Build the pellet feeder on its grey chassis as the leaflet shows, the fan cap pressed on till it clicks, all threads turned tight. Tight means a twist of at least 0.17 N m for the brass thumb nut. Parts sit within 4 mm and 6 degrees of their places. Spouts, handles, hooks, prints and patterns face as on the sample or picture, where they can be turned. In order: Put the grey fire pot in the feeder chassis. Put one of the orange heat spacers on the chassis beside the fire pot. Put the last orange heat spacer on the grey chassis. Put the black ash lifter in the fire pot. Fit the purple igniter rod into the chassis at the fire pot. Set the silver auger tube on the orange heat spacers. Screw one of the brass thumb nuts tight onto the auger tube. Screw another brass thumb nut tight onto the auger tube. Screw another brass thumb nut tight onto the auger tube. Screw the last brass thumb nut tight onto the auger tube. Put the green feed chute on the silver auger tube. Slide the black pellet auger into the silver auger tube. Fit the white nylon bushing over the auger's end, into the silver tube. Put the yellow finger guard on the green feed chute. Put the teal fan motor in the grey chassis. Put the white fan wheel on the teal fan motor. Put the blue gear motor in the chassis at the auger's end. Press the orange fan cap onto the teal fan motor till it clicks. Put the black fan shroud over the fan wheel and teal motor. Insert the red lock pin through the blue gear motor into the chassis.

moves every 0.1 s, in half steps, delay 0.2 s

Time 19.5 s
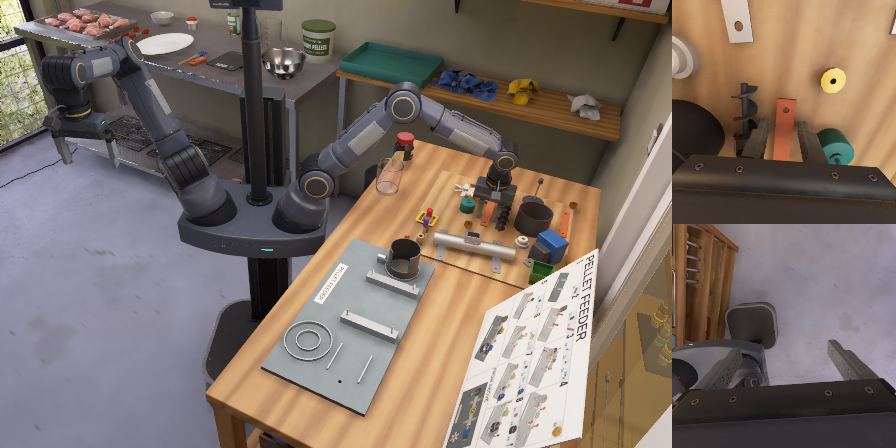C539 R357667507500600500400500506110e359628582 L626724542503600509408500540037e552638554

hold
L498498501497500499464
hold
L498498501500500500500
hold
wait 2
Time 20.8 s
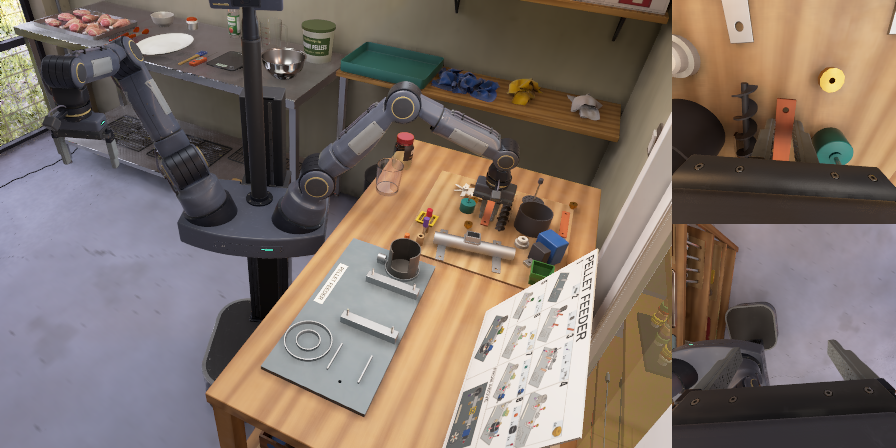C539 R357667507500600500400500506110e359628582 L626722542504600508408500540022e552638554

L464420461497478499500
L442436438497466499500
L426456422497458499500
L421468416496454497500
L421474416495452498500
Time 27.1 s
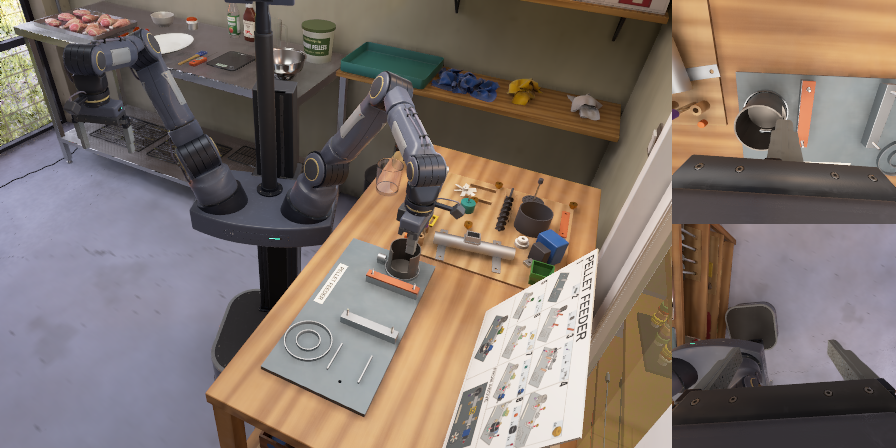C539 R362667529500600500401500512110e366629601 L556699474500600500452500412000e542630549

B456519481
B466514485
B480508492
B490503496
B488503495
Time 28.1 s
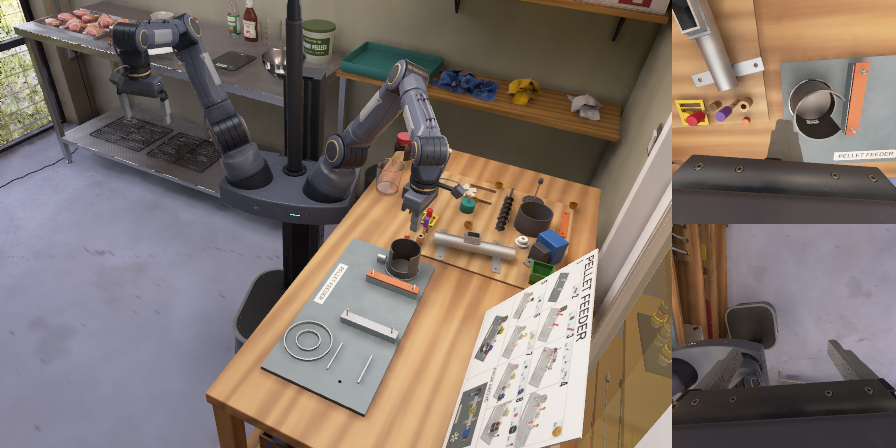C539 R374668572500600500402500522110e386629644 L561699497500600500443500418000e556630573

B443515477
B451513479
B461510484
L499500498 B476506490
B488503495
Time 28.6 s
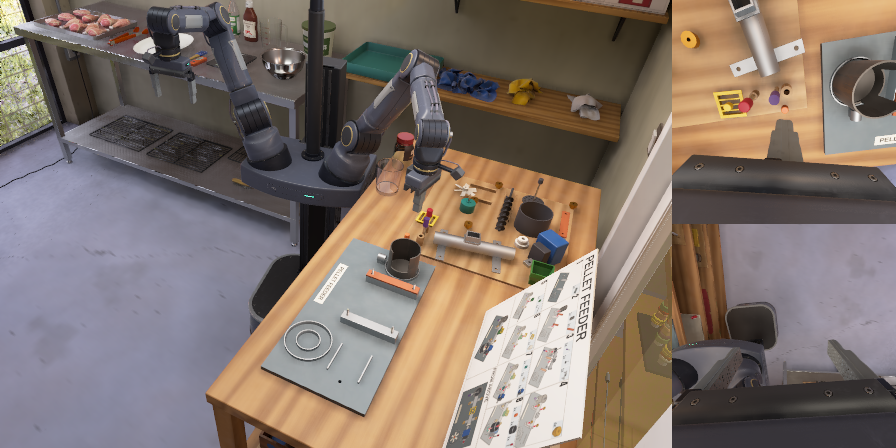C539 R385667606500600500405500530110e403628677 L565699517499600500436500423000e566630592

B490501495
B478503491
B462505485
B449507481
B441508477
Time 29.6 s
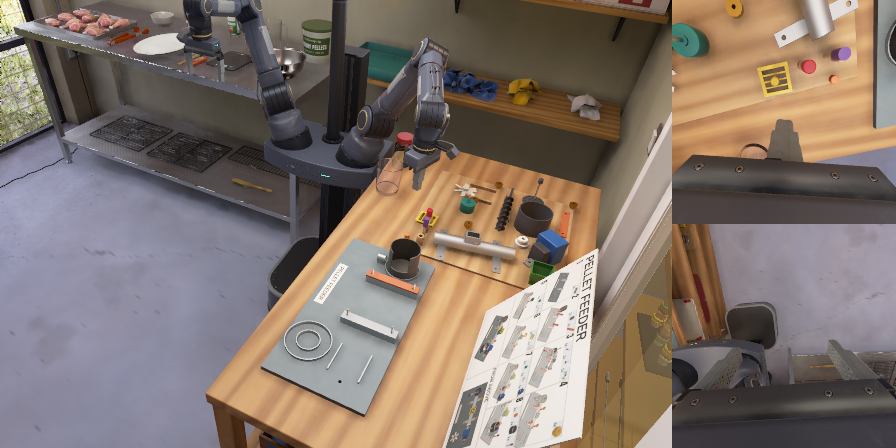C539 R400667653500600500408500540110e425628721 L569699544499600500428500430000e578630619

B485502494
hold
hold
hold
hold
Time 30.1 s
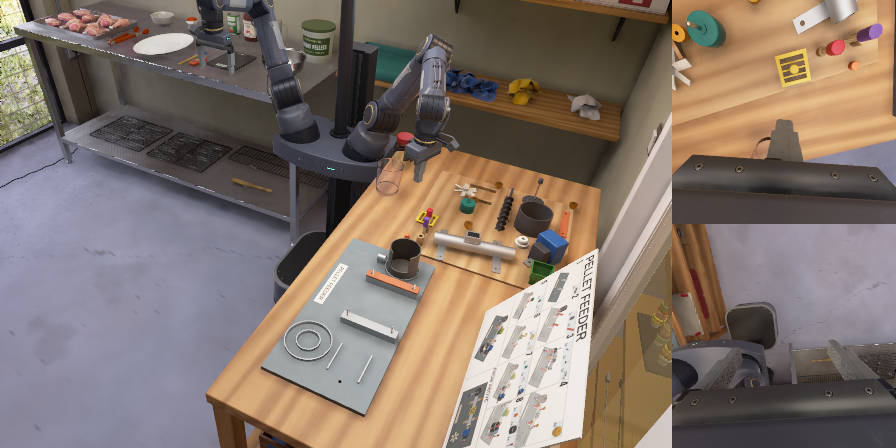C539 R404667665500600500410500543110e433628735 L570699551499600500426500432000e582630628

hold
hold
hold
L526504513497502499500
L553508525494502497500
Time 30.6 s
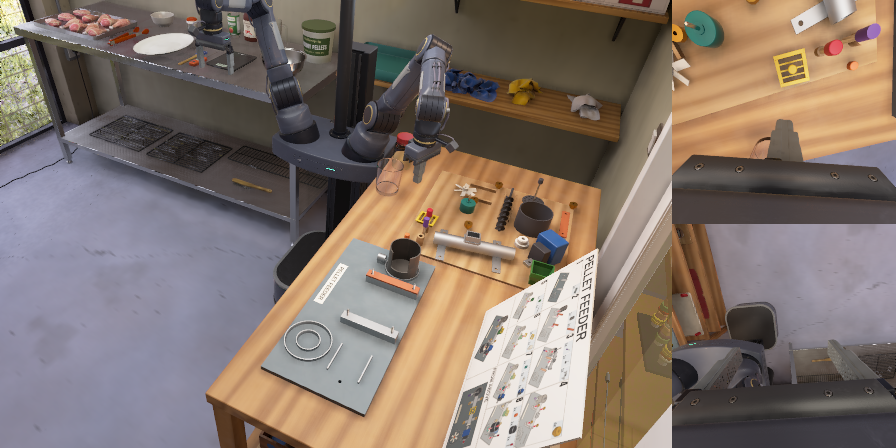C539 R404667665500600500410500543110e433628735 L570699551500600500426500432000e582630628

L581512537492504493500
L596514545491504491500
L605516549489506492500
L603516548490506494500
L584512540493504495500
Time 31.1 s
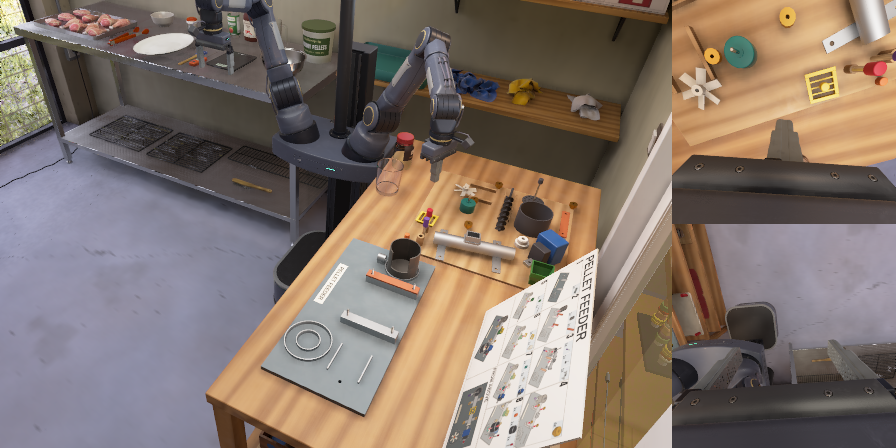C539 R404667665500600500410500543110e433628735 L587702559504600494424499435000e582627637

L560508528495502496500
L531504515496502497500
L513502507
hold
hold
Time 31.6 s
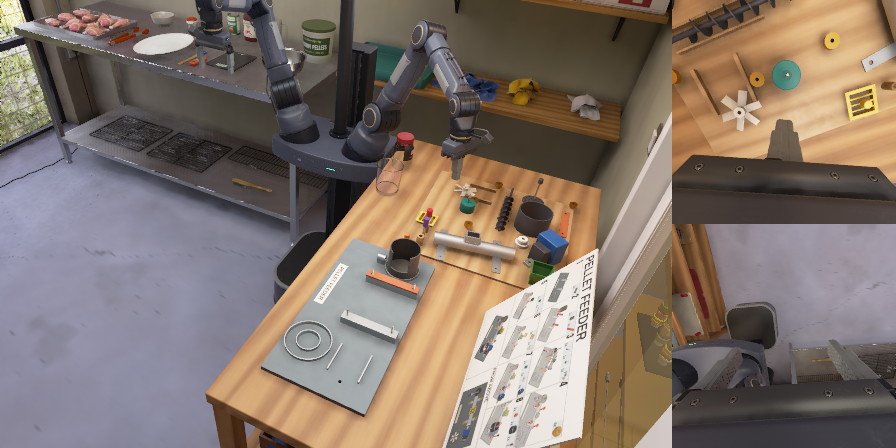C539 R404667665500600500410500543110e433628735 L603705566507599488422498437000e580624645

hold
B500502500
B500504500
hold
hold
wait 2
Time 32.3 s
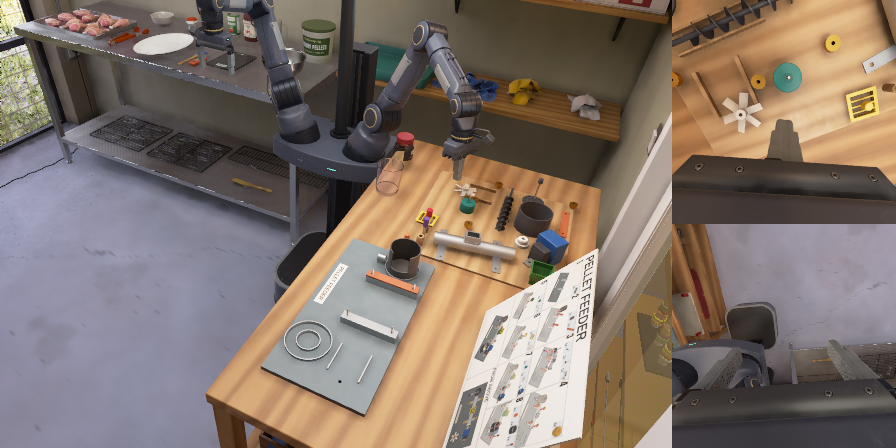C539 R405667665500600500410500543110e434628735 L604705566507599488422498437000e581624645

hold
hold
hold
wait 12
L524500498497500499500
L551502492496502497500
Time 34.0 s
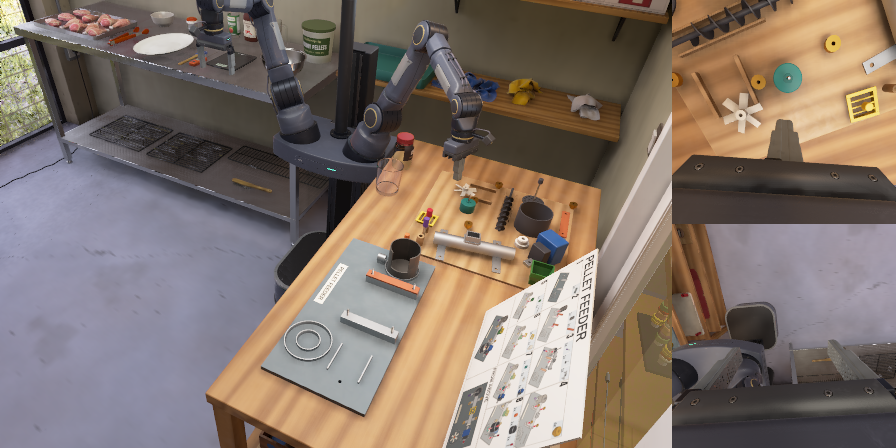C539 R405667665500600500410500543110e434628735 L604705566507599488422498437000e581624645

L582504486495504496500
L599504484493504495500
L609506482492504493500
L611506481492504493500
L609504482492504493500
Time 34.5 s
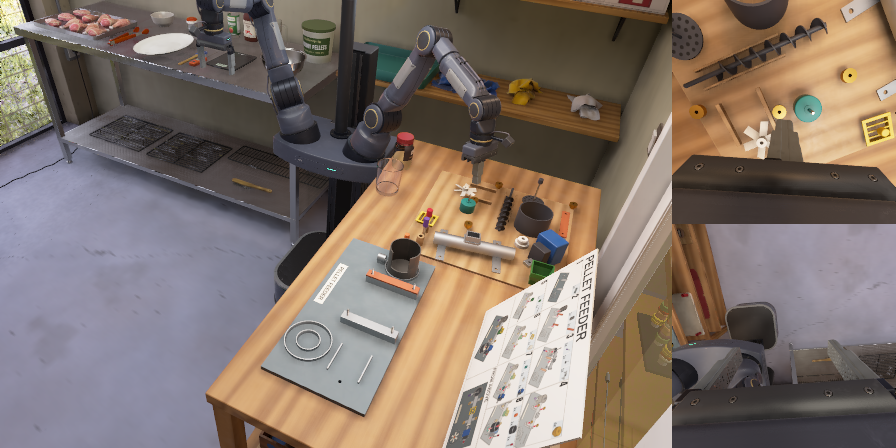C539 R405667665500600500410500543110e434628735 L621706563509598484421498439000e584626641

L609504482492504493500
L611504481492504493500
L611506481492502493500
L609506482492502493500
L610508484492504493500e558558472
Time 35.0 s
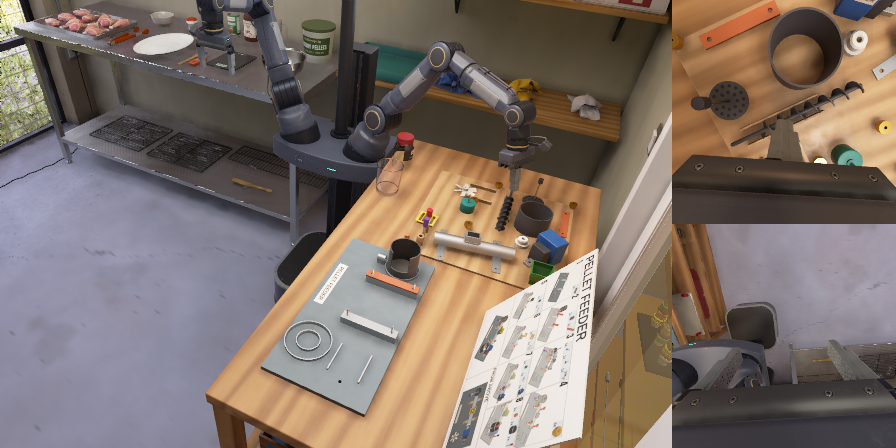C539 R405667665500600500410500543110e434628735 L650707558514596477418498442000e593633632

L610516487492504493500e561566475
L606524489492504493500e560572476
L601534487491504491500e557580475
L595538490491504491500
L576528487
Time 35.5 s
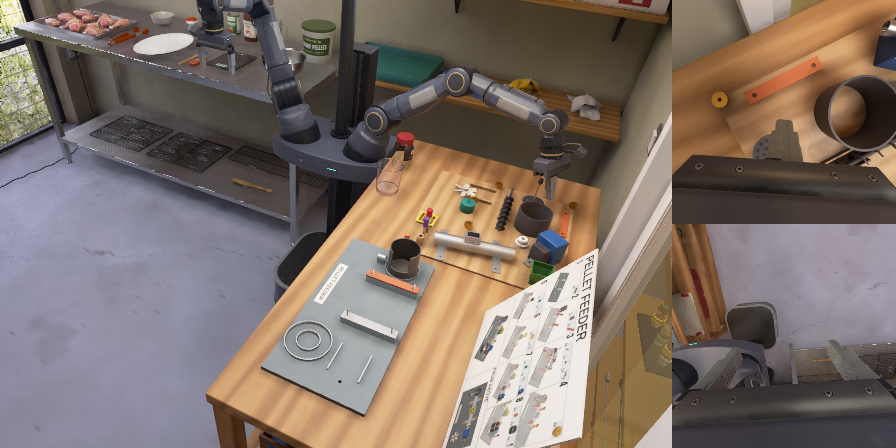C539 R405667665500600500410500543110e434628735 L678712553518594470416499445000e608649624

L553512484
L525502488
L509498495
hold
L498496501499500498500
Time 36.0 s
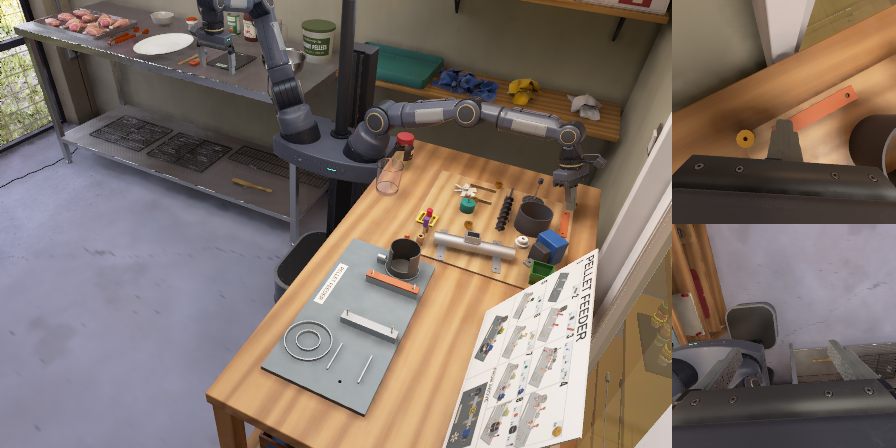C539 R405667665500600500410500543110e434628735 L692717550520592467416499446000e618672617

hold
L499498503
hold
hold
hold
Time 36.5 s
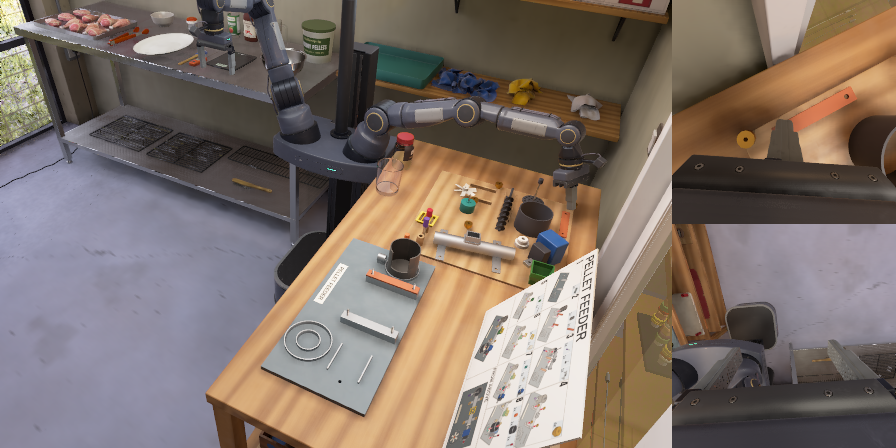C539 R405667665500600500410500543110e434628735 L692717550521592467416500446000e618672617

hold
L497496502
hold
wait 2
L498510501497500499500
L498522501495500496500
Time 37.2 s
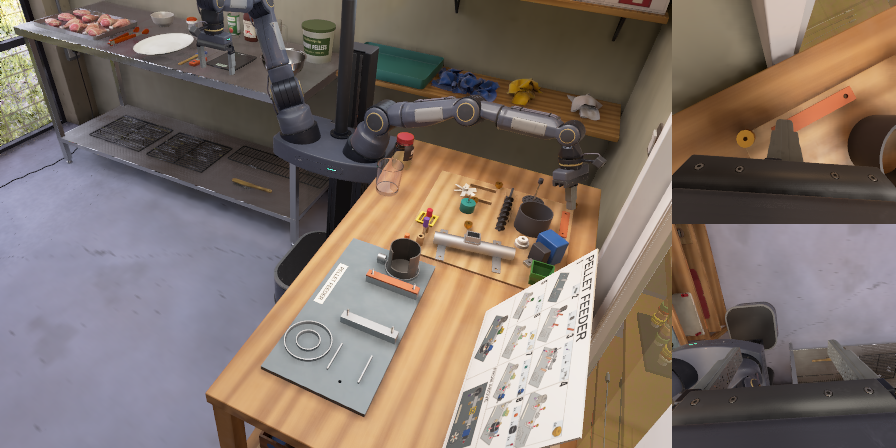C539 R405667665500600500410500543110e434628735 L692717550521592467416500446000e618671617

L499524503495500496500
L499516503
L495512503
L489508501501500502500
L480502502504500503500
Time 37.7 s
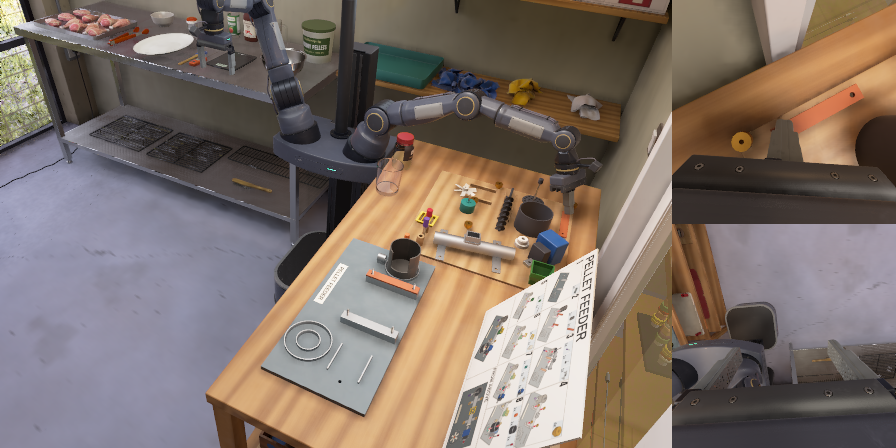C539 R405667665500600500410500543110e434628735 L692722550523591465416500446000e618667619

L475502500506500503500
L472502500507500505500
L471504502507500505500
L473502501507500505500
L471502502507500505500
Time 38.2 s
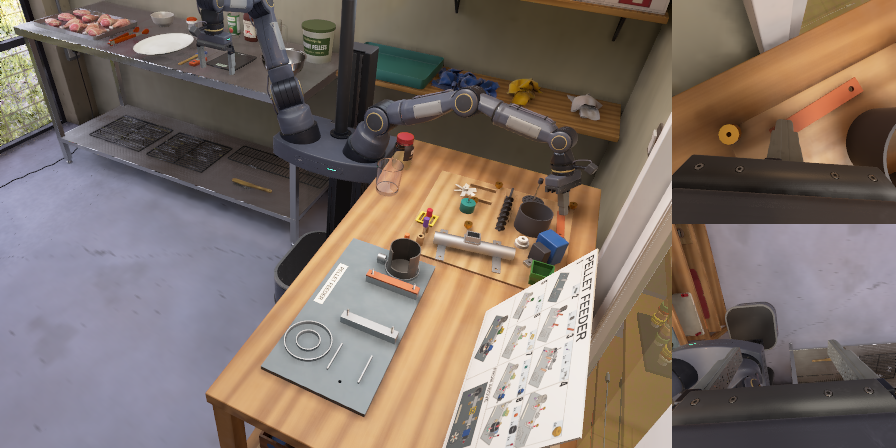C539 R405667665500600500410500543110e434628735 L687722550520593468416500446000e616664619

L473502501507500505500
L470502501507500505500
L470502501507500505500
L471502502507500505500
L473502501505500504500
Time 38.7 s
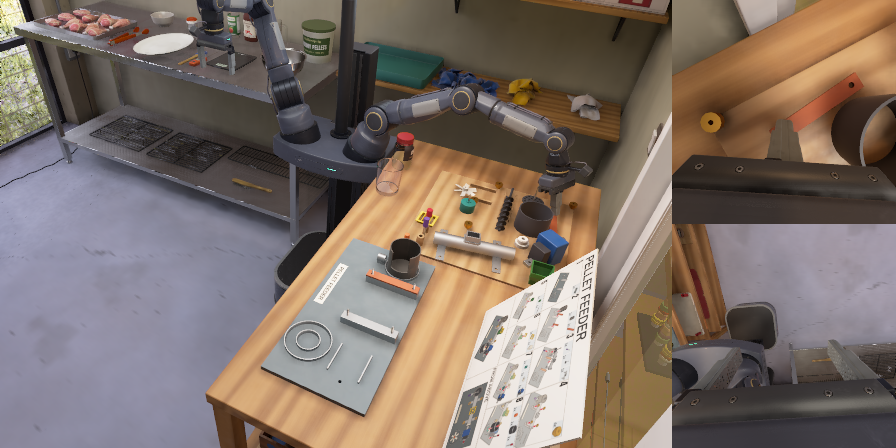C539 R405667665500600500410500543110e434628735 L681723550517595474416500446000e613661618

L473502501505500504500
L471502502507500505500
L473500501507500505500
L478494501505500504500
L485484502
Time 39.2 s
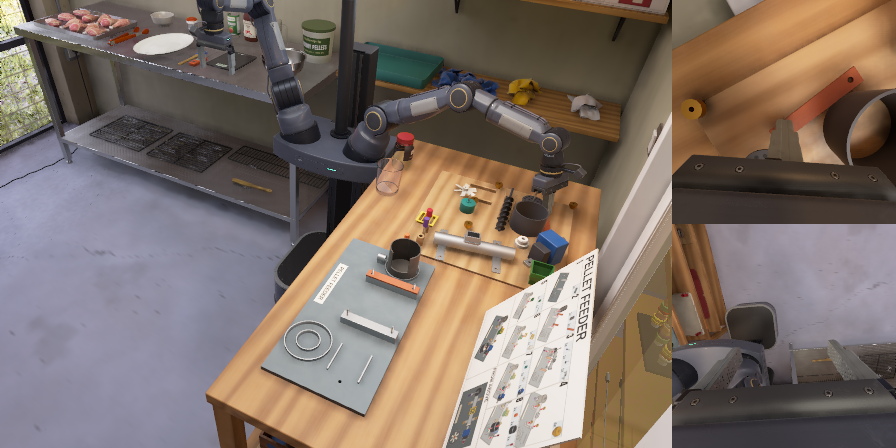C539 R405667665500600500410500543110e434628735 L674723550513597479416500446000e611659617

L495474503
L499470503500500500500
L499480503
hold
hold
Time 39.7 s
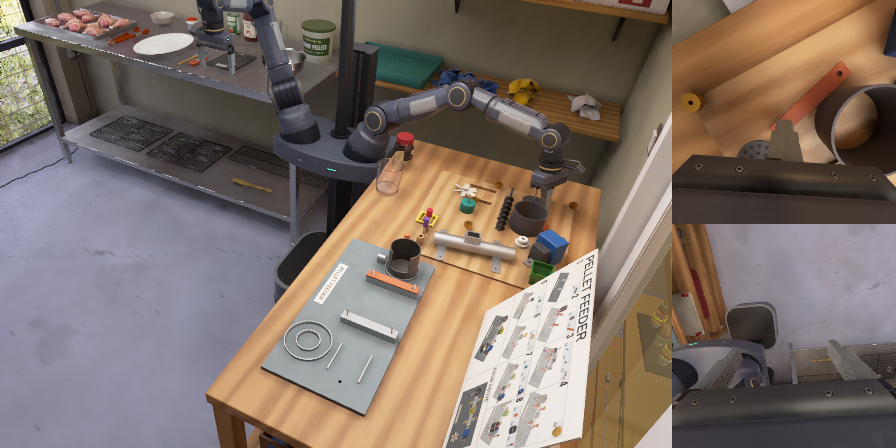C539 R405667665500600500410500543110e434628735 L672718550512597481416500446000e610658616

L499498503502516499537
L497498504503532501500
L498498505503550501500
L498498505503560501500
L497500506501566502500
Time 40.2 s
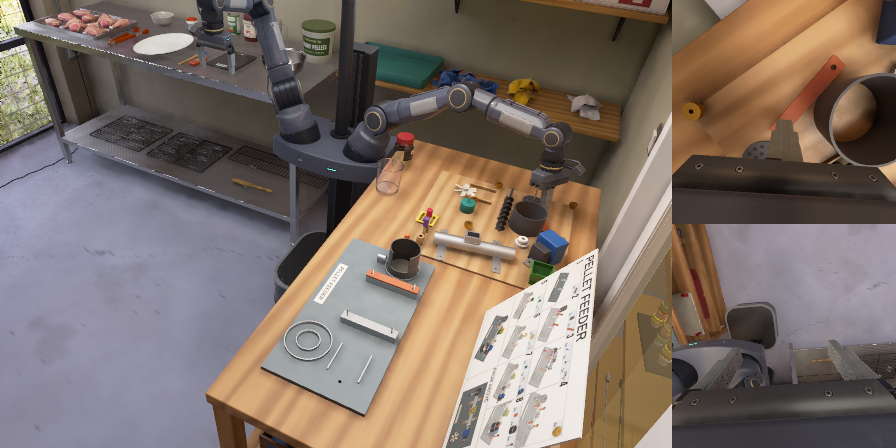C539 R405667665500600500410500543110e434628735 L672718550509598481409500459000e610659616

L497500506500564500500
L497498506498554501500
L497496504498540501500
hold
L499500503500506500500
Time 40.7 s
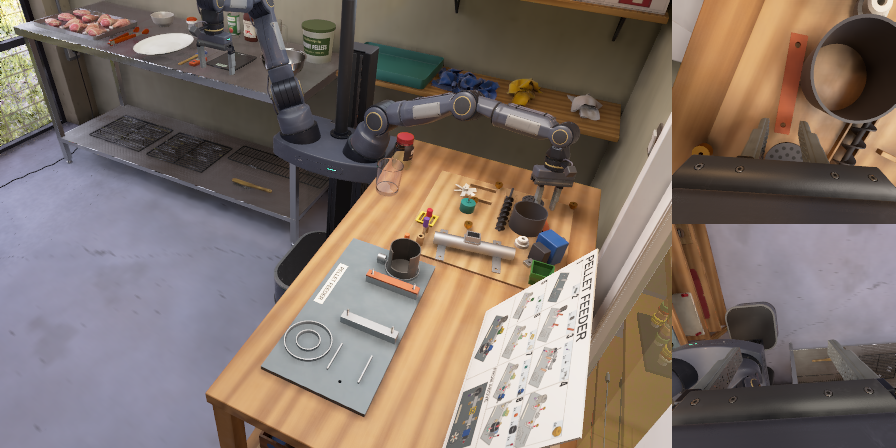C539 R405667665500600500410500543110e434628735 L671718551498598480401500510037e615666616

hold
hold
L498508501499500498500
L496518497
L496522497
L498520497
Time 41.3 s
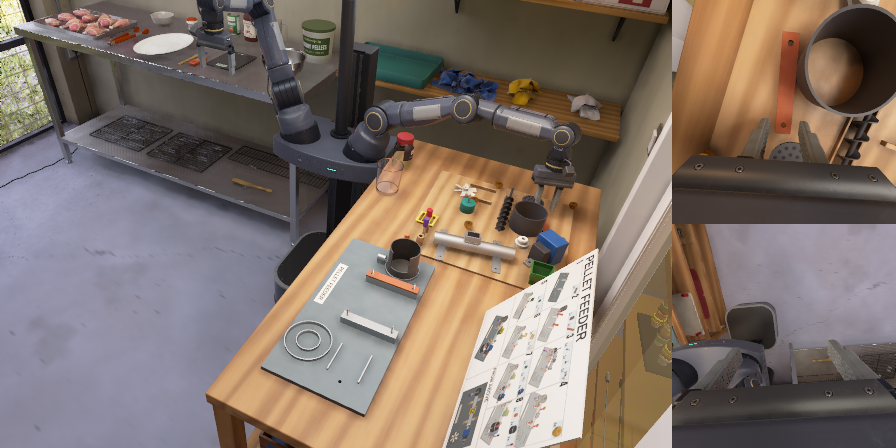C539 R405667665500600500410500543110e434628735 L671719551497598479401500516037e615668615

L500512500
hold
L499498503
hold
L498498501500500500463
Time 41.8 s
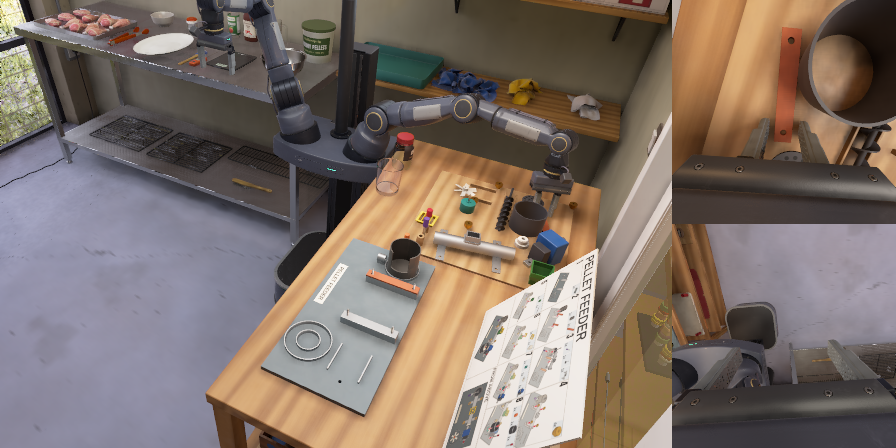C539 R405667665500600500410500543110e434628735 L671724550497598479401500516037e616668615

hold
hold
hold
hold
hold
L499494503
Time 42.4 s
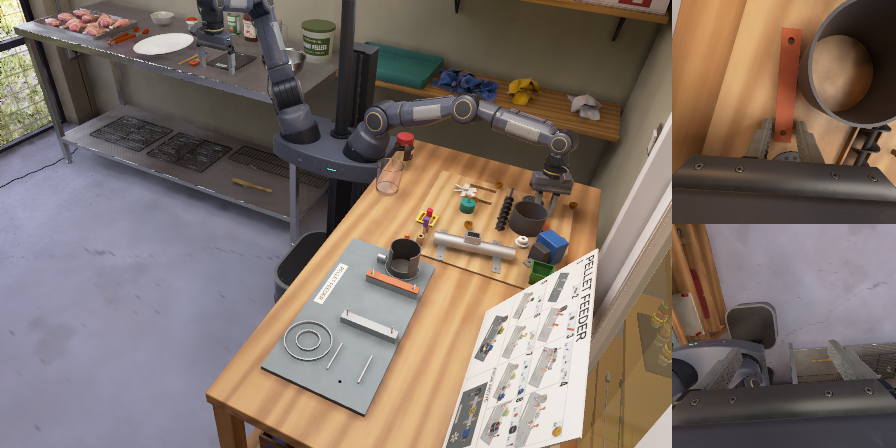C539 R405667665500600500410500543110e434628735 L671724550497598479401500516023e616668615

L501484502494500501500
L501468502488500500500
L502450503482500501500
L499436503479500503500
L500428504475500505500
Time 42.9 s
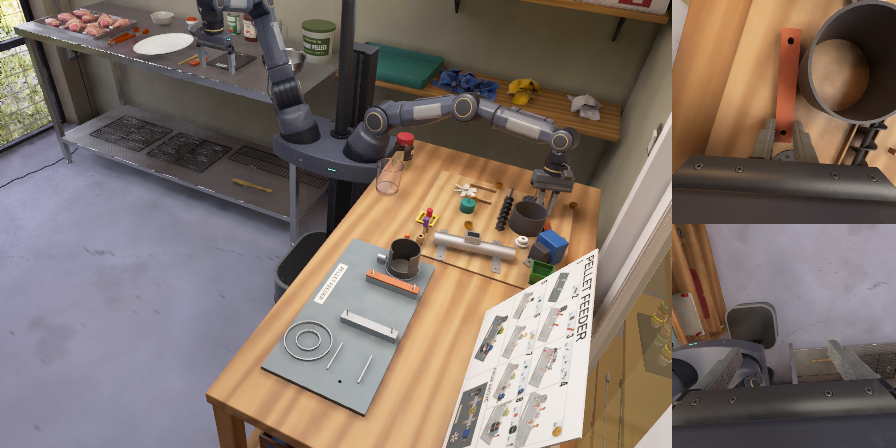C539 R405667665500600500410500543110e434628735 L672721550497597476401501516022e616666617

L495426503475498505500
L471442505484492504500
L442458507491486505500
L410476511501480506500
L392490517507474508500
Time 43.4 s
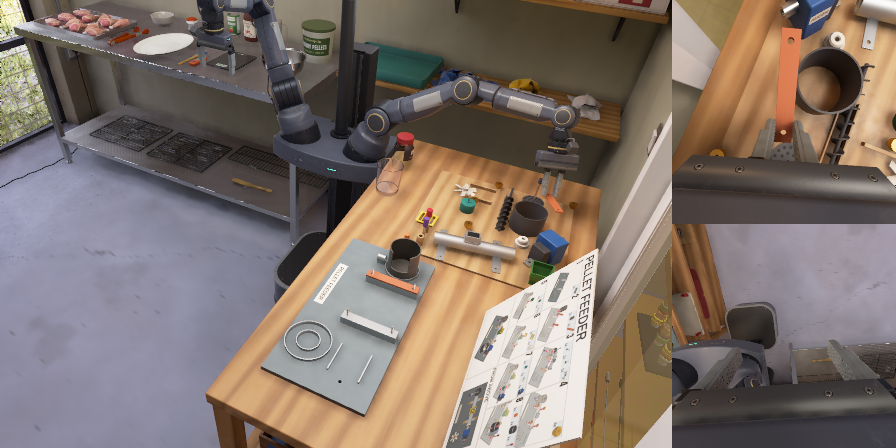C539 R405667665500600500410500543110e434628735 L670705550495591458401500513022e614655626

L382498518510470506500
L382500518510470506500
L384500517510472506500
L392502517511472508500
L412500515507476505500
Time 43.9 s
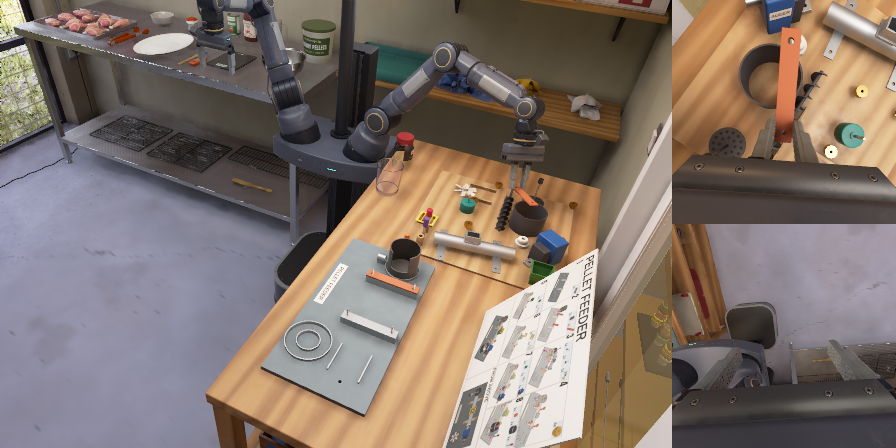C539 R405667665500600500410500543110e434628735 L644702553500592461401496490022e596633636

L435498511506484503500
L467498507504492503500
hold
L499500503
hold
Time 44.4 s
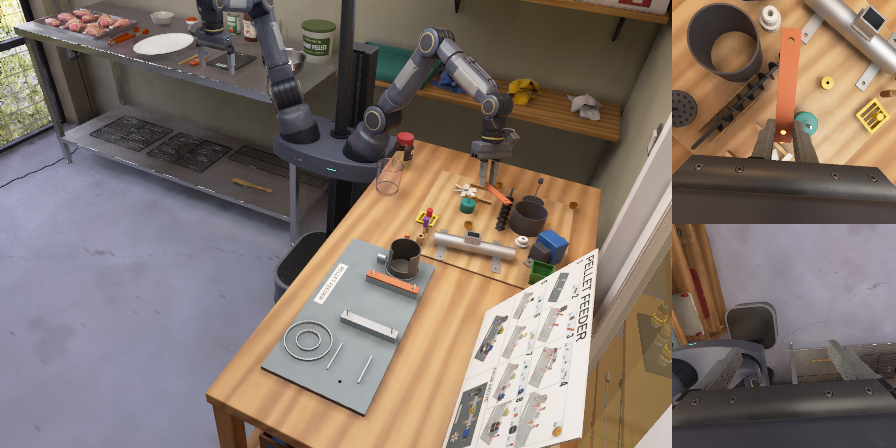C539 R405667665500600500410500543110e434628735 L624702556503594467404493473022e586627641

hold
B505500500
B514500500
B525500500
B535499499
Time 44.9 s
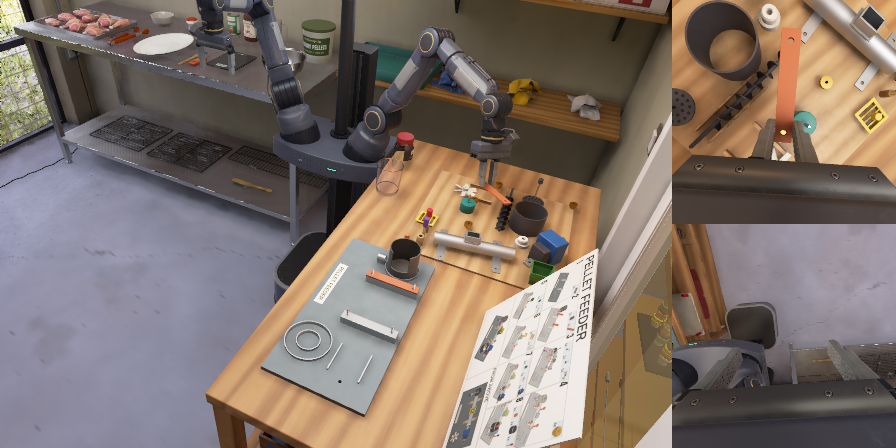C539 R405667665500600500410500543110e434628734 L624702555502594467404493472022e586627641

B544499499
B553499499
B560499500
B566499499
B570499499
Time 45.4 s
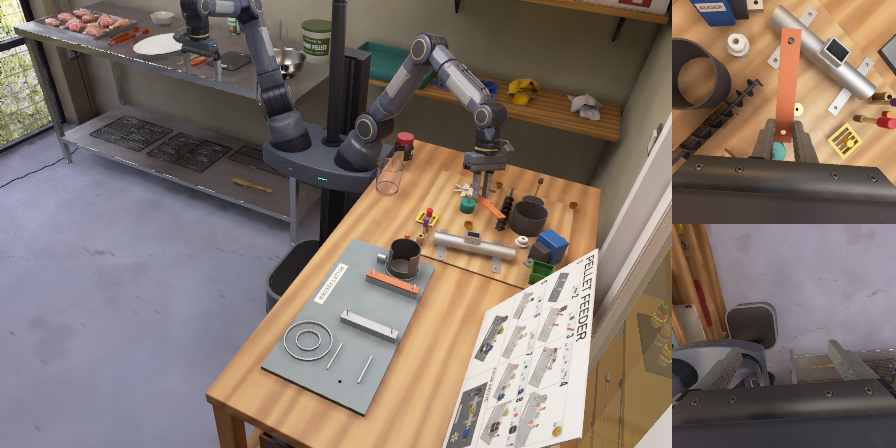C539 R395667646500600500410500543110e426628718 L614702536502594467404493473022e577627624

B571499499
B572499499
B572499499
B568499499
B565499500
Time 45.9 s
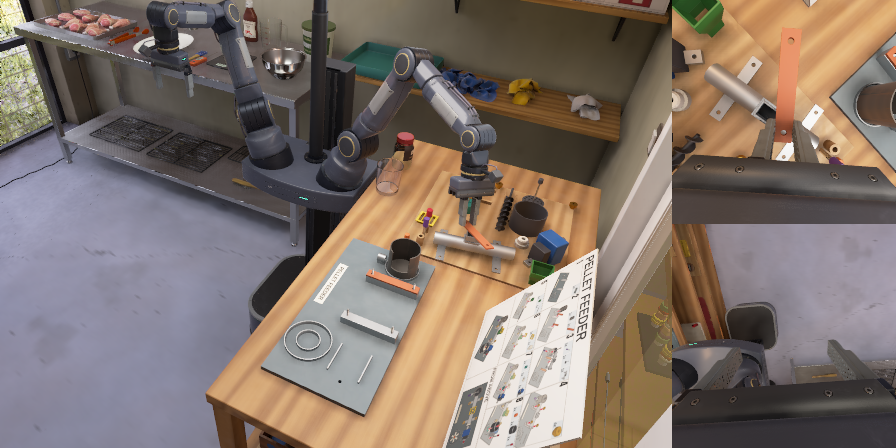C539 R379667613500600500410500543110e410628686 L597702503502594467404493473022e561627591

B560499499
B553499499
B545499499
B536500500
B525500500
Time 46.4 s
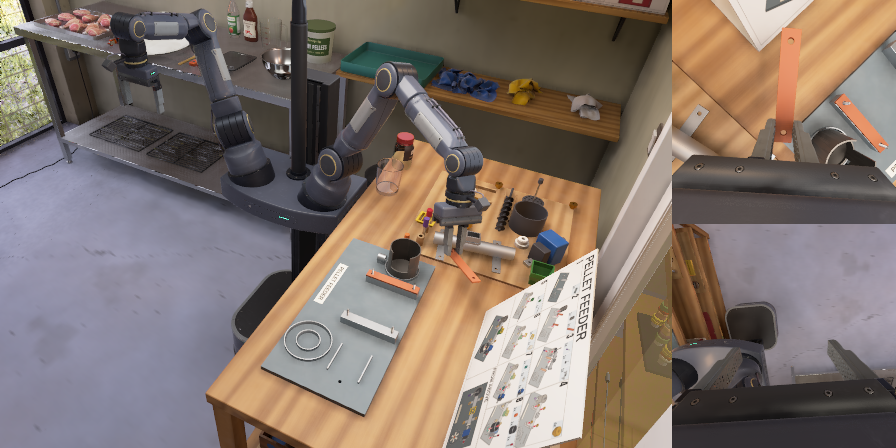C539 R364667585500600500410500544110e395628658 L583703475502594467404493473022e547627563

B515500500
hold
hold
hold
hold
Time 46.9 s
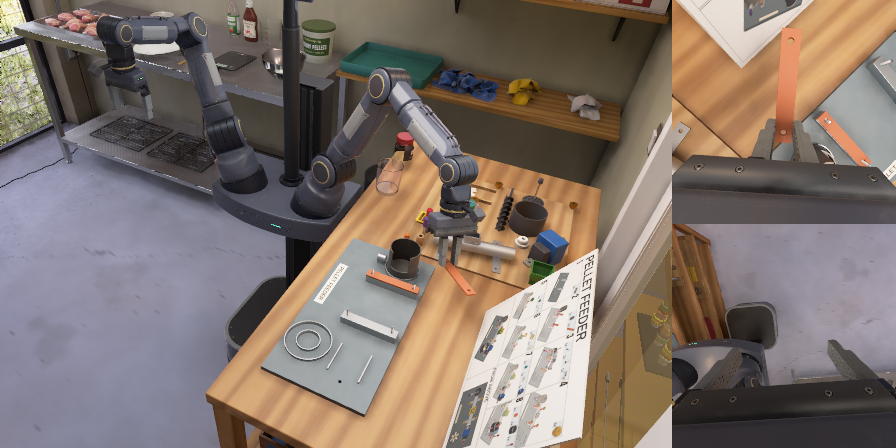C539 R360667577500600500410500544110e390629647 L579702466502594467404493473022e541627552

hold
L478500489503492501500
L454502480505482502500
L426506466506470503500
L412510458508464502500
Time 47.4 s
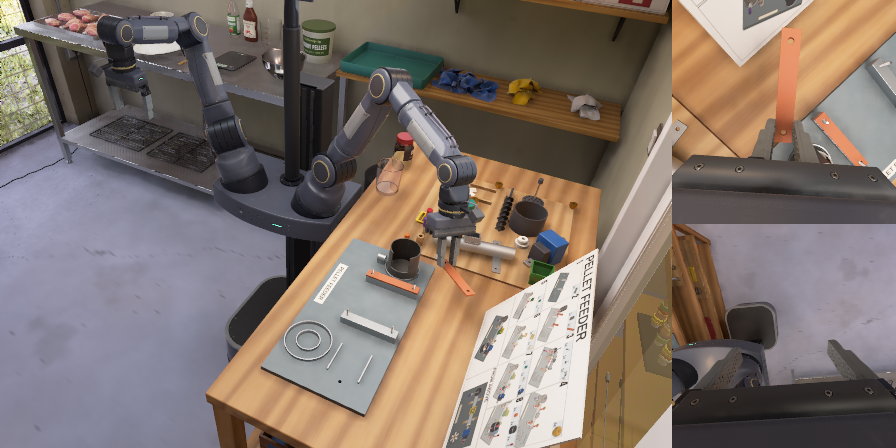C539 R361667577500600500410500544110e390628647 L576703465503595468405493469022e541627552

L399510451508462502500
L401508450508460502500
L399508451506458503500
L399510451508458502500
L399510451507460501500
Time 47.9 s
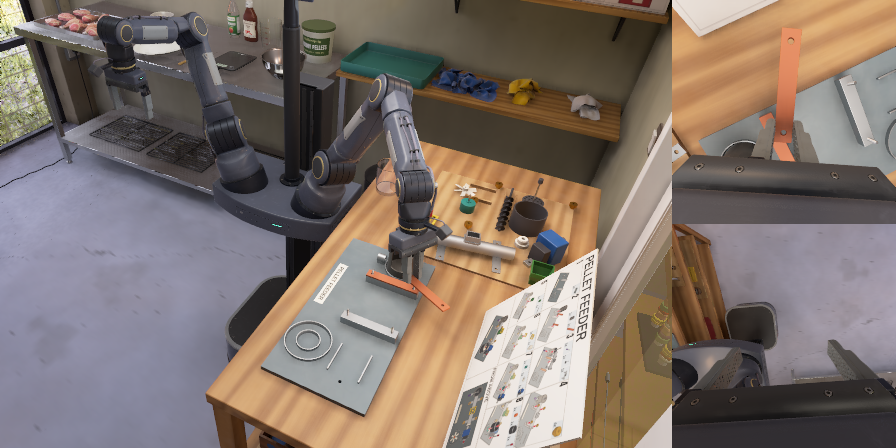C539 R360667577500600500410500544110e390628647 L553705453510597478420494441022e541629544

L402510452504460500500
L403508454503460498500
L408510455503460498500
L429514467503470498500
L457518481502482499500e477526460
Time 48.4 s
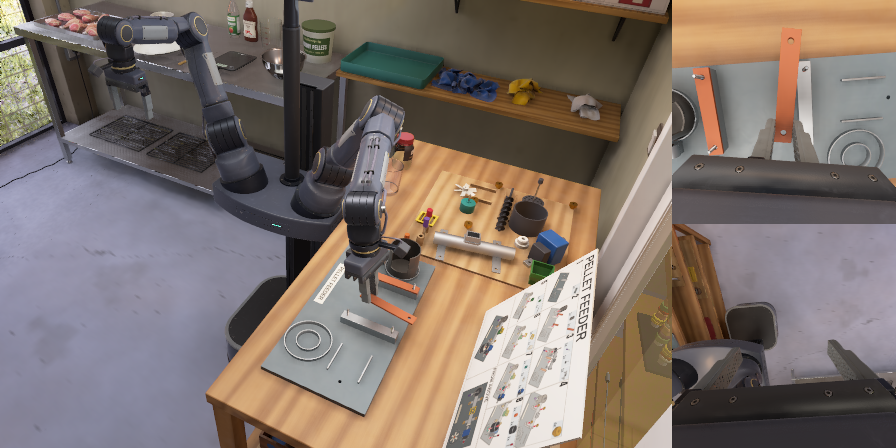C539 R360667577500600500410500544110e390628647 L527708440516598488446498416022e535637525

L480512493500492500500e493516479
hold
hold
hold
hold
L501498502500498500500
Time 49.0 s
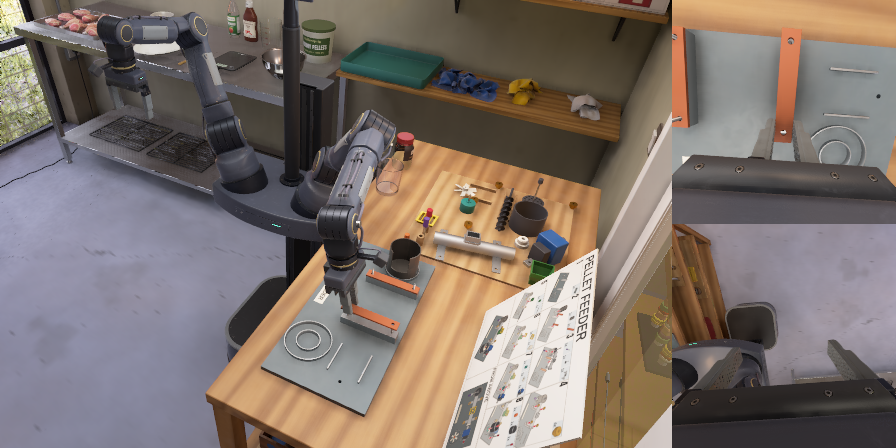C539 R360667577500600500410500544110e390629647 L519711436518598491456500410022e529642516

L501502502
L501510502
L502518503
L502524503
L502524503
L501522502
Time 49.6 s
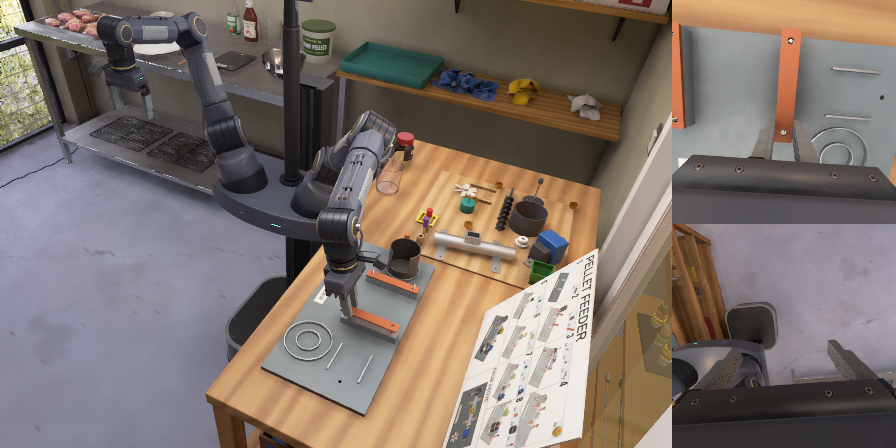C539 R360667577500600500410500544110e390628647 L519713436518598491457500410022e529642516

L501514502
hold
hold
L500500504501500502500
hold
hold
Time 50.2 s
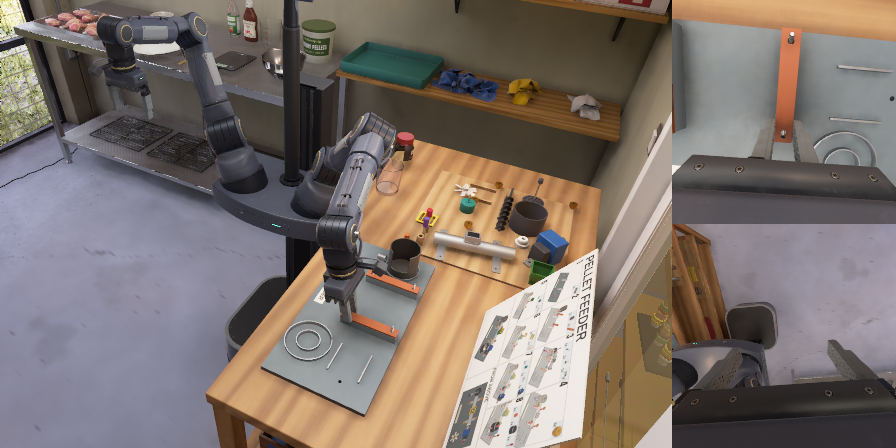C539 R360667577500600500410500544110e390628647 L519718436519598491457500410022e529643515

L501500502501500502513
hold
hold
hold
hold
hold
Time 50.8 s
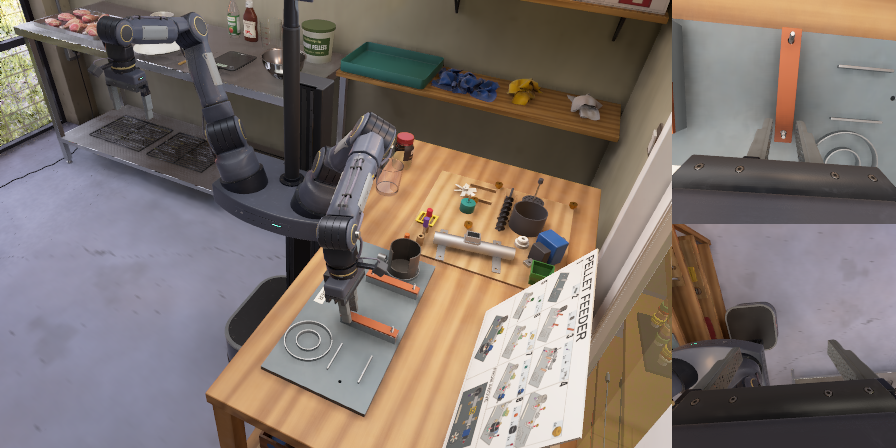C539 R360667577500600500410500544110e390628647 L519718436518598491456500410035e530643515

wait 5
L502500503
hold
hold
L501498502
L501494502
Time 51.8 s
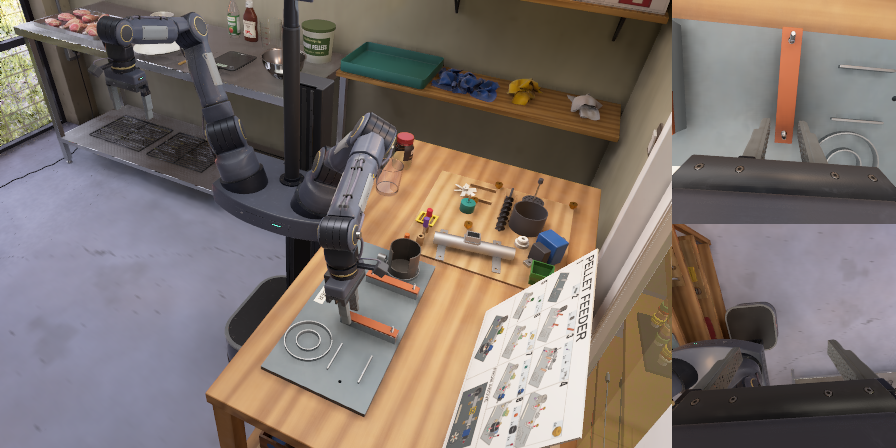C539 R360667577500600500410500544110e390629647 L520718436518598492456500410035e530643515

L497474504
L497452506
L510434517
L530434533499498498500
L557446553499494498500
L578464569
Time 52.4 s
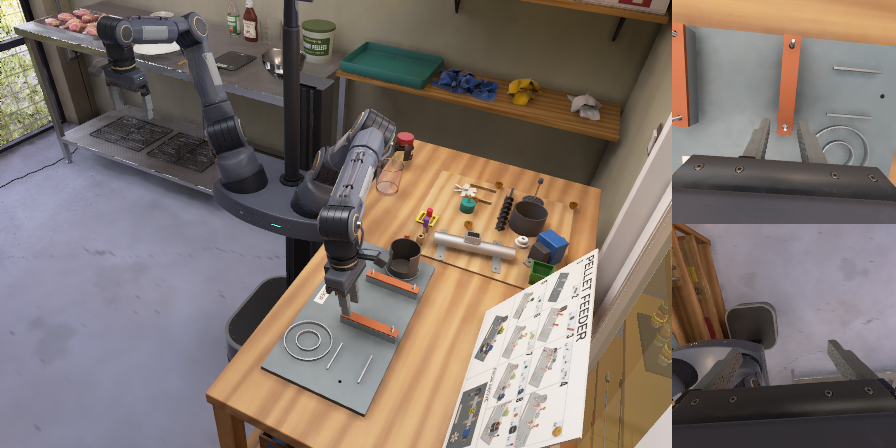C539 R360668577500600500410500544110e390629647 L520710438518598491456500410035e530641517

L586476576500494500500
L587478577501494497500
L586478576501492497500
L589478576
L590480578500494500500
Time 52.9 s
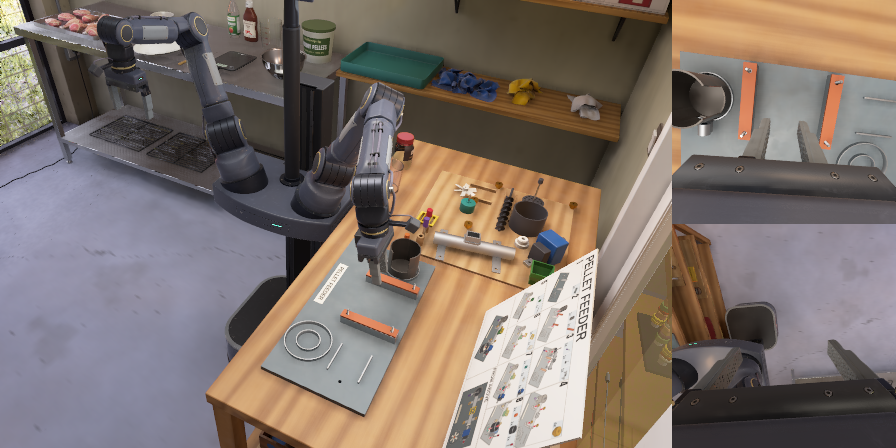C539 R361667577500600500410500544110e390628647 L538701454519598492461500408035e536631535

L587484577501494497500
L588490579501492497500
L587494577501494497500
L590496578499494498500
L590496578499494498500
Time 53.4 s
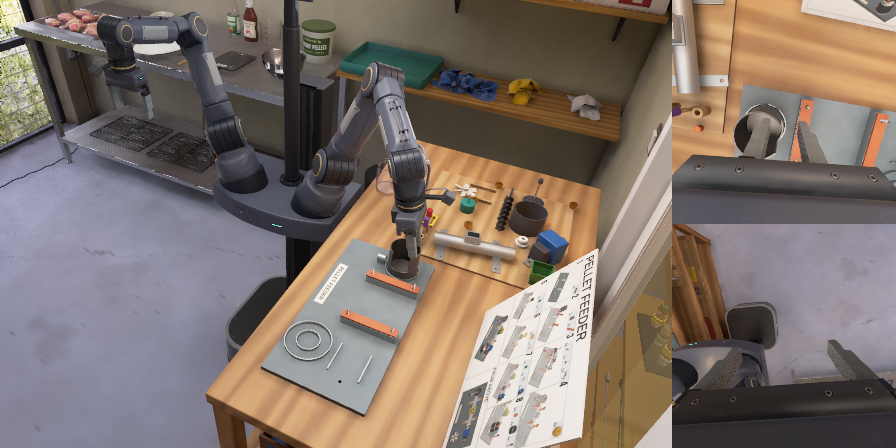C539 R360667577500600500410500544110e390628647 L560697473521597493466501406035e536624553

L588496579499492498500
L587496577501494497500
L590496578501494497500
L589496576501494497500
L587496577499492498500
